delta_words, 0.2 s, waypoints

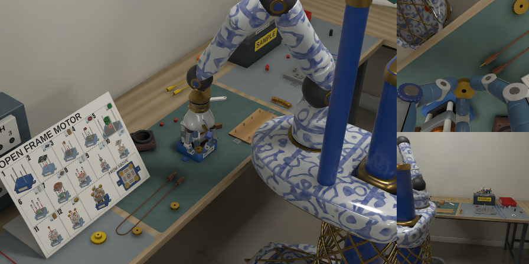R 1 1132 1379, -1 100 -1, -98 -1 22, 18, tips 0 -16 146, 16 9 146, -15 8 146. Base. Camera 1257, 0 61 79, 100 0 0

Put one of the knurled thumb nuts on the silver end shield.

R up 70 away 70 ccw 13 close 14t500511494i483490490m516492491 B500500500
